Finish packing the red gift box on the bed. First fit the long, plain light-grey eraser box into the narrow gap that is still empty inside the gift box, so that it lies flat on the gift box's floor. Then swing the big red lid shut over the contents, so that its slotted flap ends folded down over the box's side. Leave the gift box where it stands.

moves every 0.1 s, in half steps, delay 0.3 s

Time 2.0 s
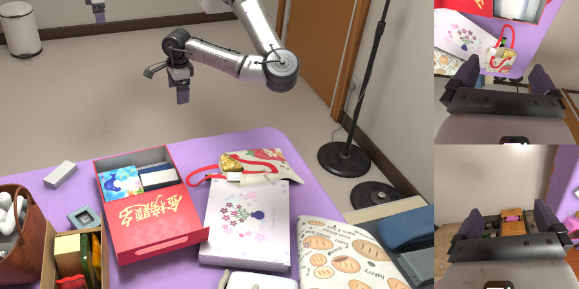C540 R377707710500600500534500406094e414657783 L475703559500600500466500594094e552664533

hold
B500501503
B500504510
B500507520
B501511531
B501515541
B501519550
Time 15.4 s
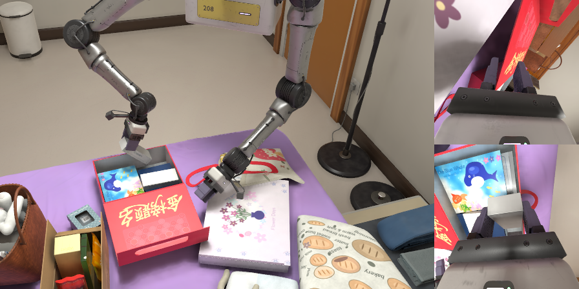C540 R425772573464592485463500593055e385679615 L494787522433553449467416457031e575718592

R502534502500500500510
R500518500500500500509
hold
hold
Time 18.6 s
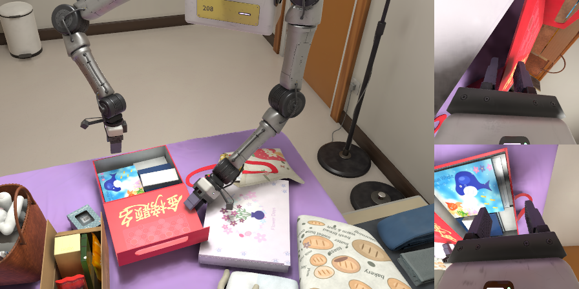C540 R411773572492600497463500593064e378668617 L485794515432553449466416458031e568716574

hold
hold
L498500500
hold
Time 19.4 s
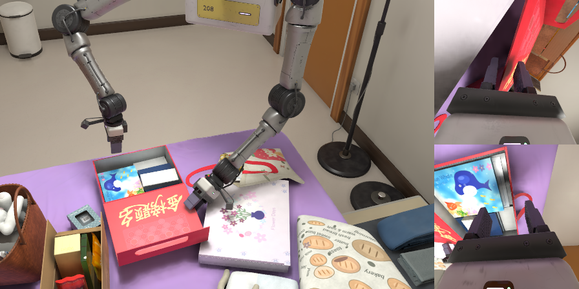C540 R411773573492600497463500593064e378668617 L485794515432553449466416458031e567716574

R458486561 L498476498481518485500
R439482586 L498472502477524483500
R438480594 L496472506475524484500
R438478594 L496470502475524484500
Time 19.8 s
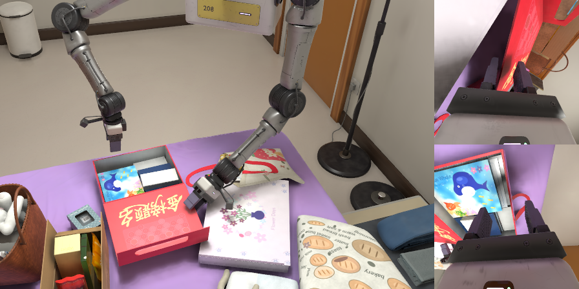C540 R407772578492600497463500593064e376664621 L485791514432553450459415466032e568716576

R438478590 L494472502475526484500
R443480580 L494472504475526484500
R452484563 L492472504473526484500
R472490536 L492472506473526484500
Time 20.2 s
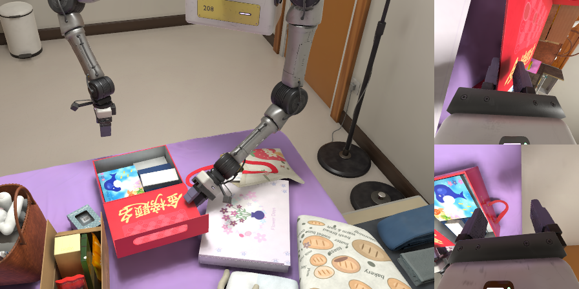C540 R394767598492600497463500593085e371652635 L485786516430553453444418490029e571717580

R489496513 L493474508473526486500
L493474510473526486500
L491474513473526486500
L491474515473526486500
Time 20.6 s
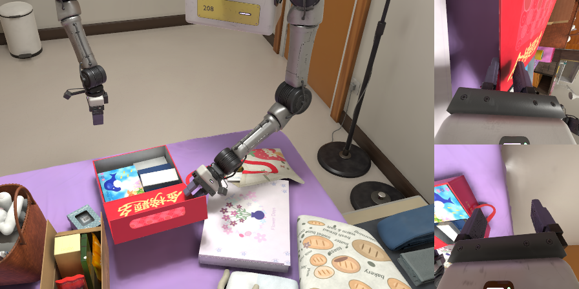C540 R388765607492600497463500593085e370646640 L484781517428554456436425513029e574717581

L489476517473526486500
L489476517473526486500
L489476521473526488500
L489476523473526488500
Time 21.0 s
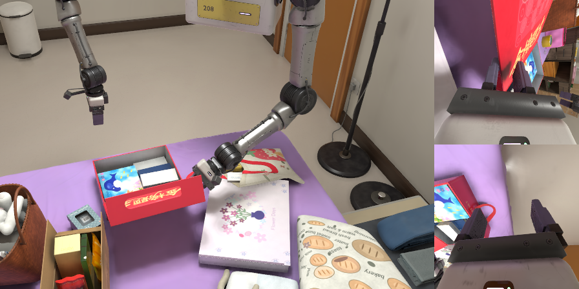C540 R388765607492600497463500593085e370646640 L483776520426553459433437539029e578717581

L491476523473528488500
L491474523473528488500
L491470523473526488500
R500500500 L492470525473526488500
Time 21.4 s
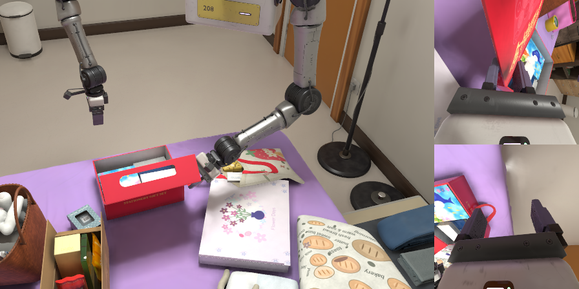C540 R388765607492600497463500593085e370646640 L481770525424553463438456565029e584716579

L492470529471526488500
L490472531471524488500
L488474535469522488500
L486476539469522488500
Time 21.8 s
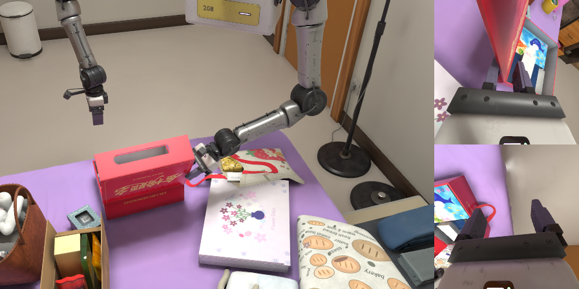C540 R388765607492600497463500593085e370646640 L480764530422553467449477583029e588715577

L485480543469522488500
L483484545469520488500
L481490545469520488500
L477494550469522488500e491502509
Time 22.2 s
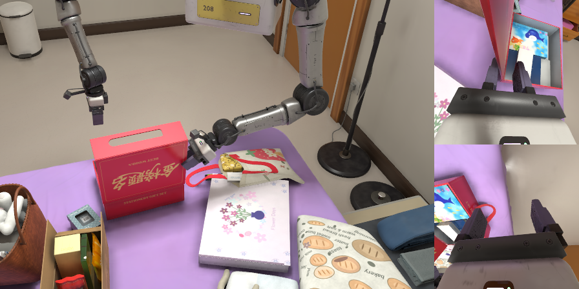C540 R388765607492600497463500593085e370646640 L477759537421553468461498592029e589715578

L477498550469522488500e489504509
L475504548469520488500e485504513
L475510550469520488500e481504517
L477516546469522488500e481504515
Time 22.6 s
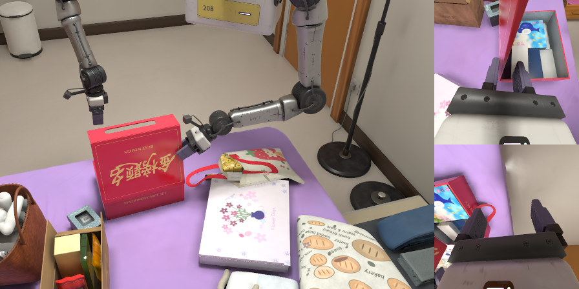C540 R388765607492600497463500593085e370646640 L473757549421553468479525594028e587716582

L481522541469522488500e481504513
L484526537469520488500
L486530535469520486500
L486534531469520486500
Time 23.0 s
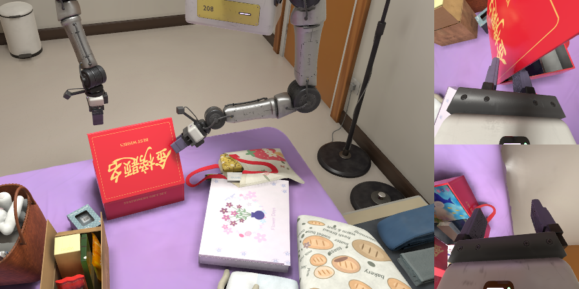C540 R388765607492600497463500593085e370646640 L468761558421553468497548588029e583717585

L488534527469522488500
L488536525469522488500
L489536521469520488500
L491536521469520488500
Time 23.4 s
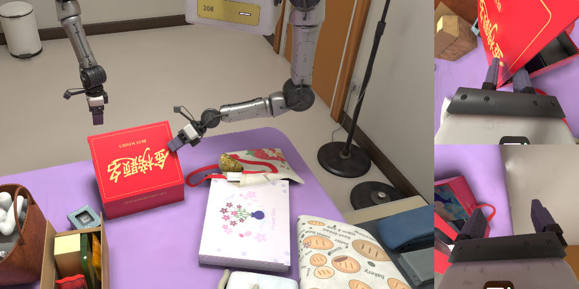C540 R387765607492600497463500593085e370646640 L465767565421553468514566574029e578718587

L491536519469522488500
L493538514469522486500
L495536512471520488500
L497528510473518490500
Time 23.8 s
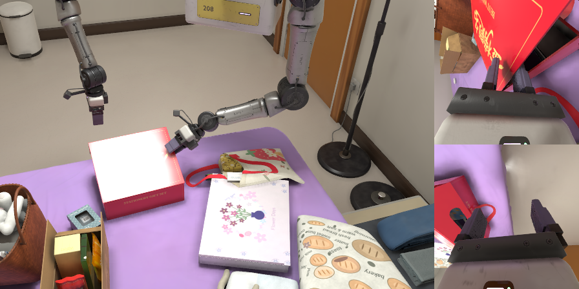C540 R388765607492600497463500593085e370646640 L463775570421553468531579553029e574718590

L499518510477514491500
L509514509488508493500
L521512511496504496500
L539506516
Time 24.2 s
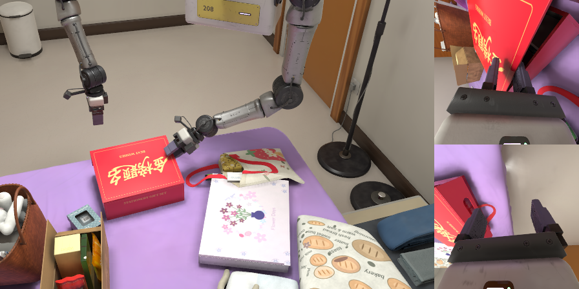C540 R388765607492600497463500593085e370646640 L462781572421552468543584532029e570718591

L551492519500500500540
L556460523500500502540e576496491
L555428521500500502540
L547414517500500500540
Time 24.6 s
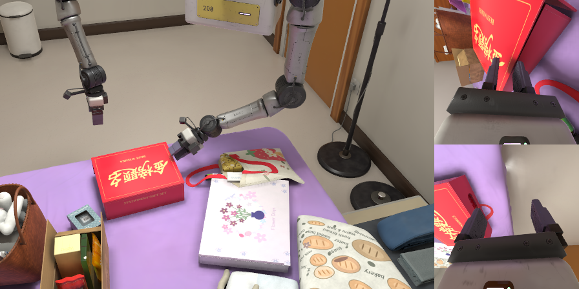C540 R387765607492600497463500593085e370646640 L469782575421553468545584529028e576718593

L535416514500500500539
L517446509
L504480504
hold
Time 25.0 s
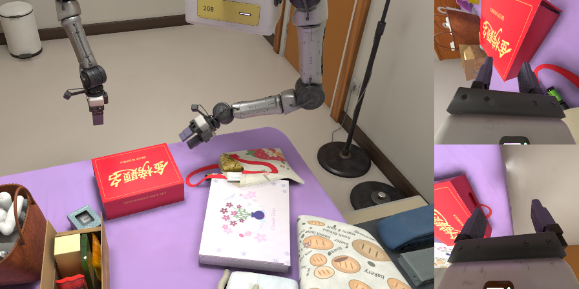C540 R388765607492600497463500593085e370646640 L479766579421553468545584529058e592716588

L498500498
hold
hold
hold
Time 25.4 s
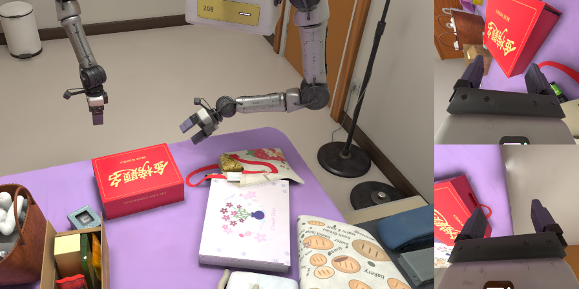C540 R388765607492600497463500593085e370646640 L479763580421553468545585529079e594715588

hold
hold
L502500500
hold
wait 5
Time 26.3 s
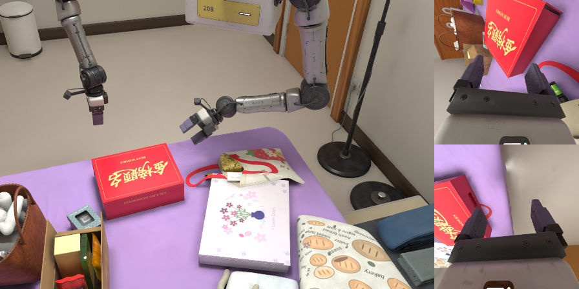C540 R388765607492600497463500593085e370646640 L480763579421553468545585529079e594715588

hold
hold
hold
hold
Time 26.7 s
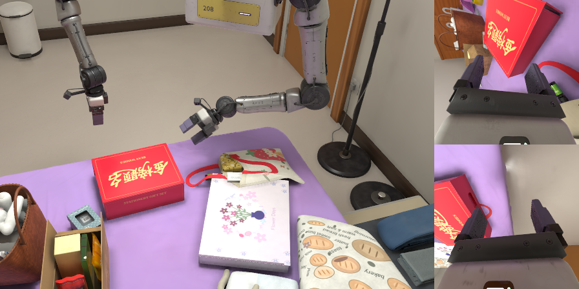C540 R388765607492600497463500593085e370646640 L480763579421553468545585529079e594715588

hold
hold
hold
hold
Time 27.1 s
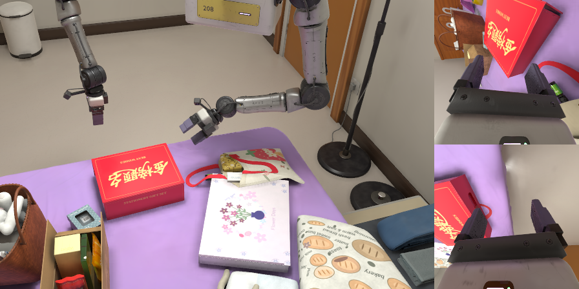C540 R388765607492600497463500593085e370646640 L480763579421553468545585529079e594715588

done
